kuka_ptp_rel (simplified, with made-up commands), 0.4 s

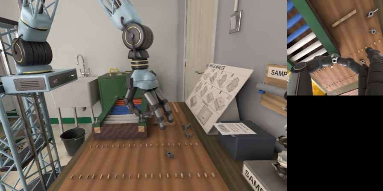R joints 32 36 4 110 -4 34 13, 602 -299 99, 0 0 -100, 79 -62 0, 11, tips 0 -20 158, 30 100 174, 0 14 160, -30 100 174. Torso joints 566. Camera 595 -820 322, 3 96 -27, 100 -4 -5

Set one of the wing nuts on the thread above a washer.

PTP_REL {A1 -0.10, A2 0.63, A3 -0.09, A4 -0.03, A5 -0.02, A6 -0.59, A7 0.05}
GRIP(0.0)
